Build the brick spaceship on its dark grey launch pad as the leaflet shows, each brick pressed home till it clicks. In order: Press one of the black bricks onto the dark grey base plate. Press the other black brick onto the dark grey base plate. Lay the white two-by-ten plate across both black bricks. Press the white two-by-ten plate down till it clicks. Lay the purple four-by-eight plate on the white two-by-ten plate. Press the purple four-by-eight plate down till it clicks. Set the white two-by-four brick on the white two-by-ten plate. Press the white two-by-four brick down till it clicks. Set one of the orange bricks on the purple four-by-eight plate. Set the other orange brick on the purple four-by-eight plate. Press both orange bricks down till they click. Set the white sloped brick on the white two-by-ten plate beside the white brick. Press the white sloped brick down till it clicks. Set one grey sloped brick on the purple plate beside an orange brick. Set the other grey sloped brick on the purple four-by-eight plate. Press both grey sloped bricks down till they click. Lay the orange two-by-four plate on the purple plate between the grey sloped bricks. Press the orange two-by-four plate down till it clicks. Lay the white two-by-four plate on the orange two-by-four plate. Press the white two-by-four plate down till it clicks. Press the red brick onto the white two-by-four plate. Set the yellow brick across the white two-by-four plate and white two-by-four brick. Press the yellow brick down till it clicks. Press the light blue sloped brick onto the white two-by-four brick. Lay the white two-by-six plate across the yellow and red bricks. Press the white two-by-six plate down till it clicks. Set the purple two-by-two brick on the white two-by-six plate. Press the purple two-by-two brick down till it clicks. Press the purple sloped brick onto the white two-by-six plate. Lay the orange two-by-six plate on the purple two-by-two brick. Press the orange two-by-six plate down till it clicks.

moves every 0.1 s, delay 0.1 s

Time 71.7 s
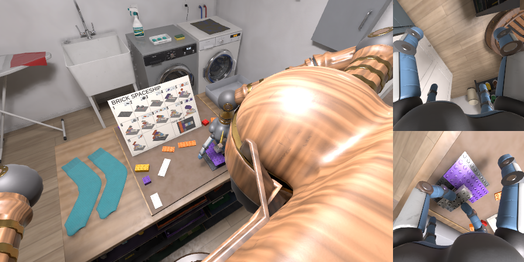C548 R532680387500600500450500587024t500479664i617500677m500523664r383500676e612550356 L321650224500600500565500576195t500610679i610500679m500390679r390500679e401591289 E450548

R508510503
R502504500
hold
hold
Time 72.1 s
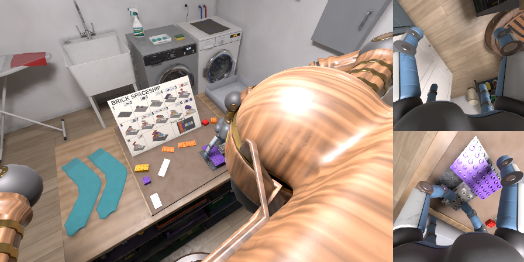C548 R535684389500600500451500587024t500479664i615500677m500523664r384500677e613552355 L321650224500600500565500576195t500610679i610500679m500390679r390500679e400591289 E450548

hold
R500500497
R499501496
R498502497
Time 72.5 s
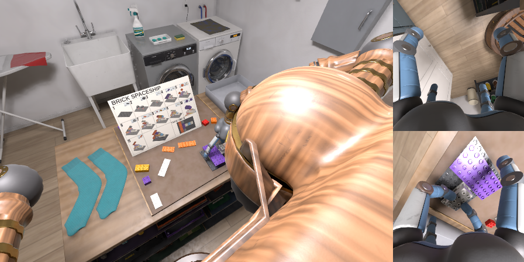C548 R535684389500600500451500587024t500479664i615500677m500523664r384500677e613553355 L321650224500600500565500576195t500610679i610500679m500390679r390500679e400591289 E450548

R499502498
R500502498
R500502498
hold
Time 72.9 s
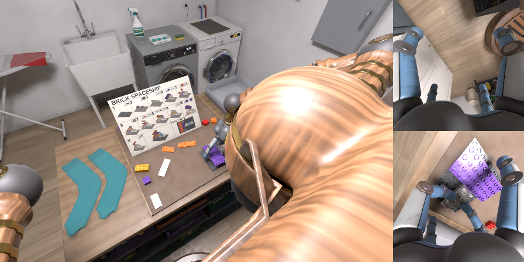C548 R534685388500600500451500587024t500479664i615500677m500523664r384500677e613554356 L321650224500600500565500576195t500610679i610500679m500390679r390500679e400591289 E450548

R500501498
hold
hold
R500500499
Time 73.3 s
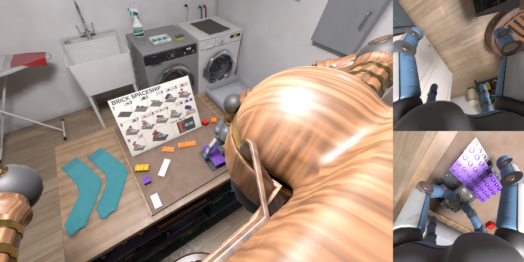C548 R534686388500600500451500587024t500479664i615500677m500523664r384500677e613554356 L321650224500600500565500576195t500610679i610500679m500390679r390500679e400591289 E450548

hold
Rt500514489m500479484r501500500
R500499499t500512491m500481487
R500498499t500508494m500486491
Rt500503498m500495497r499500500
R500498498t500499500m500501500
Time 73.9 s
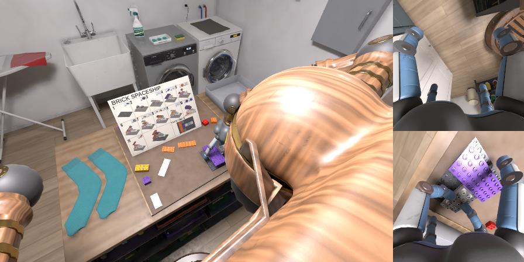C548 R534686388500600500451500587024t500479664i615500677m500523664r385500677e613554356 L321650224500600500565500576195t500610679i610500679m500390679r390500679e400591289 E450548

hold
Rt500497500m500503500
Rt500495500i506500497m500504500r495500497
Rt500494499i517500491m500505499r483500491
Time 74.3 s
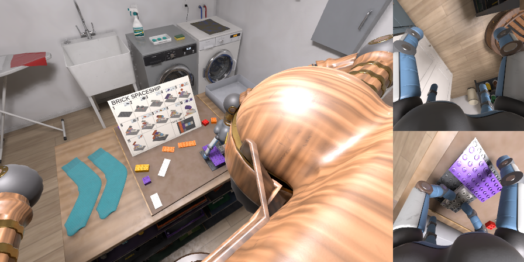C548 R534686388500600500451500587030t500476664i616500677m500525664r383500677e613554356 L321650224500600500565500576195t500610679i610500679m500390679r390500679e400591289 E450548

Rt500496499i520500489m500503499r483500490
Ri518500488r484500489
Ri513500491r488500491
R500498499i510500492r488500491
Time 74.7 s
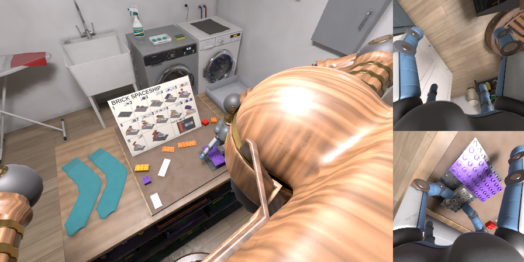C548 R534686388500600500451500587036t500472663i638500664m500528663r363500664e613554356 L321650224500600500565500576195t500610679i610500679m500390679r390500679e400591289 E450548

R500493499i507500494
R500489498t500503500i504500496m500497500r496500496
R500491498t500505500m500495500
Rm500495500
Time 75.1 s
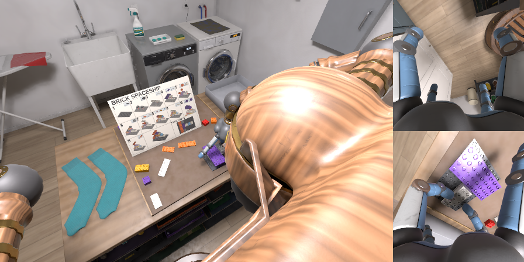C548 R534683388500600500451500587032t500474663i642500661m500526663r357500661e613552355 L321650224500600500565500576195t500610679i610500679m500390679r390500679e400591289 E450548

Rt500505500m500495500
R500499499t500504500m500495500
R500498499t500505500m500495500
Rt500505500m500495500
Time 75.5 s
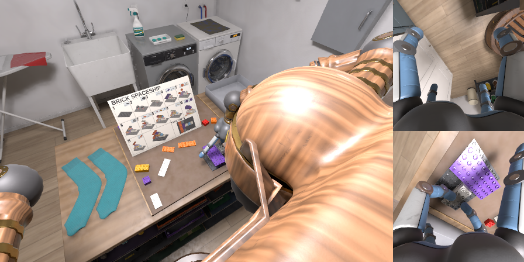C548 R534682388500600500451500587020t500480663i641500662m500520663r360500662e613551355 L321650224500600500565500576195t500610679i610500679m500390679r390500679e400591289 E450548

Rt500505500m500495500
Rt500505500m500495500
R500498499t500505500m500495499
R500498499500501500500t500505500m500494499
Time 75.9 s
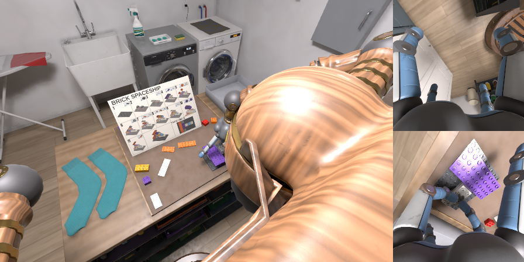C548 R534682388500600500451500587008t500487663i641500662m500514663r360500662e613551355 L321650224500600500565500576195t500610679i610500679m500390679r390500679e400591289 E450548

Rt500505500m500495500
Rt500505500m500495500
R500502498t500504500m500495500
R500506498t500503498i504500496m500494496r495500496
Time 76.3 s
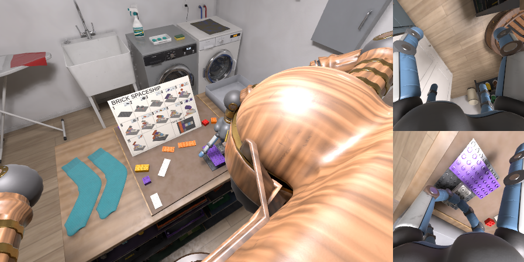C548 R534683388500600500452500588000t500492663i641500662m500509664r360500662e613552355 L321650224500600500565500576195t500610679i610500679m500390679r390500679e400591289 E450548

R500508499t500505496i498500502m500492494r502500501
R500508499t500503498i496500503m500496497r504500504
R501508499t500502499r504500503e496506505
R501510498t500506496i499500500m500490493
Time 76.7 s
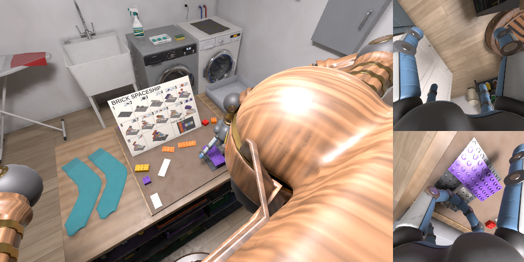C548 R534685389500600500452500588000t500493661i636500666m500508662r364500666e613554356 L321650224500600500565500576195t500610679i610500679m500390679r390500679e400592289 E450548

R501512498t500511492i497500502m500483487r502500501
R501512499t500513490i492500505m500480484r506500504
Rr508500505
Ri492500505r508500505
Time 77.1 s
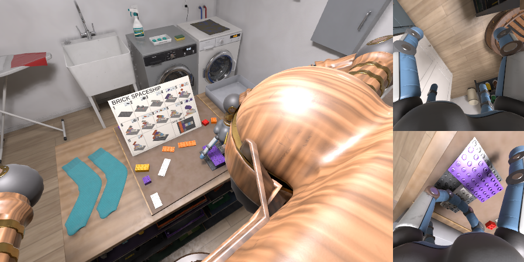C548 R534686389500600501452499588000t500494660i630500670m500507660r369500669e613555357 L321650224500600500565500576195t500610679i610500679m500390679r390500679e401592290 E450548

Ri492500505r508500505
Ri492500505r508500505
R501510499i493500504r507500504
R501502498
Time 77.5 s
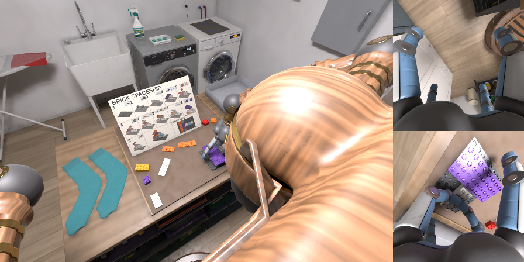C548 R534686389500600501452499588000t500494660i621500675m500507660r378500675e613554357 L321650224500600500565500576195t500610679i610500679m500390679r390500679e401592290 E450548

R501494499t500512491r502500501
R500487502500497500500t500504494i506500496m500489490r494500496
R498483507500494500500t500490499i516500491m500507497r485500491
R495485518500487500500t500485500i517500490m500520502r484500490
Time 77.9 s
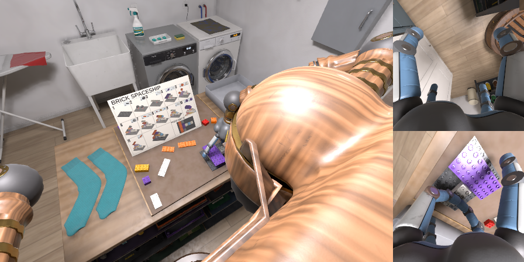C548 R534682390500600500448500586000t500491660i626500672m500507659r374500672e612550355 L321649224500600500565500576195t500610679i610500679m500390679r390500679e400591289 E450548

R492489531500479500500t500486502i515500489m500521504r484500489e482490518
R491493540500474499500t500487503m500515504r487500490e477494523
R491496544500472499500i506500495r491500492e477501523
R490498545500472500500e478507522
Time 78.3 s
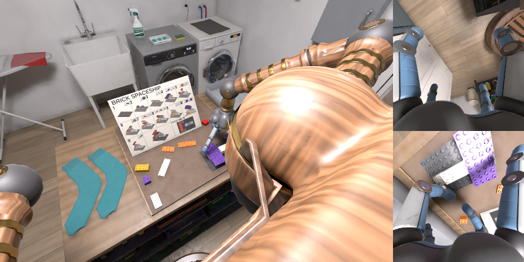C548 R530679407500600499421501561034t500473663i637500665m500527663r356500660e604548364 L321650224500600500565500576195t500610679i610500679m500390679r390500679e401591289 E450548

R491499546501472500500e480511520
R492501547501473500500i505500496e479514520
R492505547501475500500i505500496e477519521
R492509546501479500500i505500496e477523520
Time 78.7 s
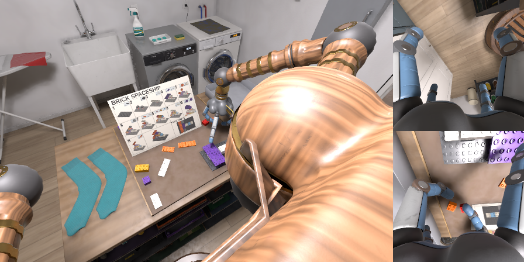C548 R526680428500600499403500524036t500472663i643500660m500528663r354500657e595554372 L321650224500600500565500576195t500610679i610500679m500390679r390500679e400591289 E450548

R494513543501484500500i503500497e476525519
R497513534502489500500e481521514
R498509522502493500500
R500504510
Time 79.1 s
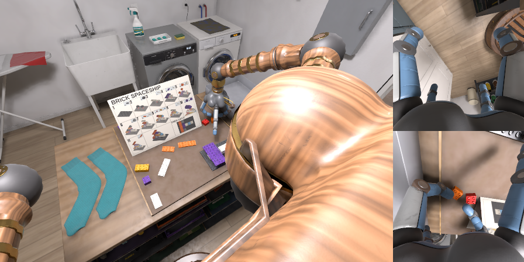C548 R524685444500600499400500505036t500472663i645500658m500528663r354500657e587562378 L321650223500600500565500576195t500610679i610500679m500390679r390500679e401591288 E450548

hold
hold
hold
R500507499
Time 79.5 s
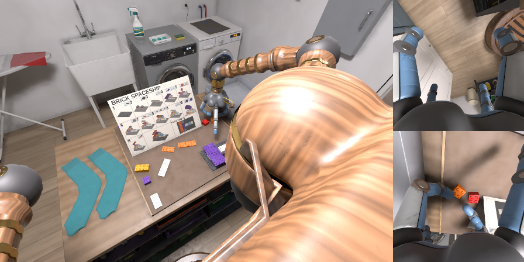C548 R524686445500600500400500505036t500472663i646500658m500528663r354500657e587563378 L321650223500600500565500576195t500610679i610500679m500390679r390500679e400591289 E450548

R499514500
R499517499 L500500499
R500514498
R501507498
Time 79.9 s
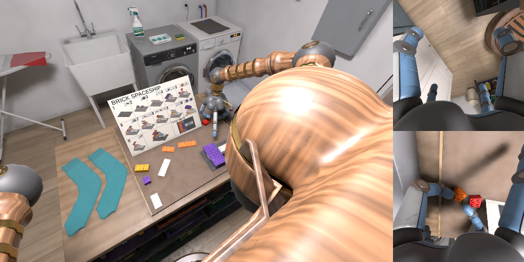C548 R524693445500600500400500505036t500472663i646500658m500528663r354500657e586568379 L321650223500600500565500576195t500610679i610500679m500390679r390500679e400591289 E450548

R500501498
hold
Rt500503500m500497500
Rt500509500m500491500
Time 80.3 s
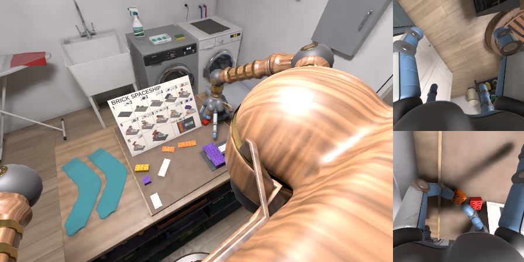C548 R524693445500600500400500505035t500473663i646500658m500527663r354500657e586569379 L321650223500600500565500576195t500610679i610500679m500390679r390500679e400591289 E450548

Rt500512500m500487500
Rt500506499m500494499
Rt500504497i498500502m500493495r502500502
Rt500509493i492500506m500485489r505500504
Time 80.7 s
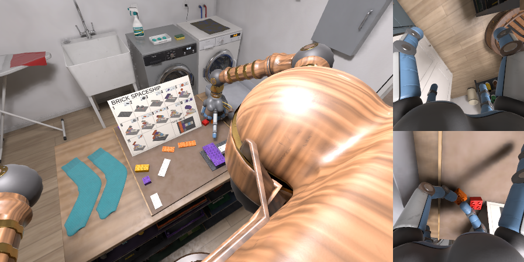C548 R524693445500600500400500505018t500482663i646500658m500519663r355500658e586569379 L321650223500600500565500576195t500610679i610500679m500390679r390500679e400591289 E450548

Rt500514490m500479484r508500506
Rt500515489i492500506m500478484r508500506
Ri492500506r508500506
Ri492500505m500478483r508500505
